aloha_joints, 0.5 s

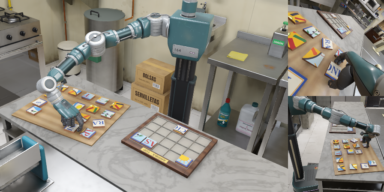R joints 78 43 -104 32 141 -81 -110, 596 -369 26, -1 -1 -100, 2 100 -1, 62, tips 15 8 124, 23 85 125, 7 85 126, -10 40 66, -22 39 59. Torso joints 765. Base. Camera 1572 273 897, -82 -26 -52, -34 94 6
[1.358, 0.751, -1.814, 0.553, 2.456, -1.421, -1.927, 0.65, 0.015, 0.008, 0.124, 0.023, 0.085, 0.125, 0.007, 0.085, 0.126, -0.010, 0.040, 0.066, -0.022, 0.039, 0.059, 0.765, 0.000, 0.000, 0.000]

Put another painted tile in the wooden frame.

[1.353, 0.746, -1.809, 0.540, 2.458, -1.427, -1.944, 0.40, 0.015, 0.014, 0.124, 0.024, 0.079, 0.126, 0.007, 0.078, 0.125, -0.010, 0.040, 0.066, -0.021, 0.039, 0.059, 0.765, 0.000, 0.000, 0.000]
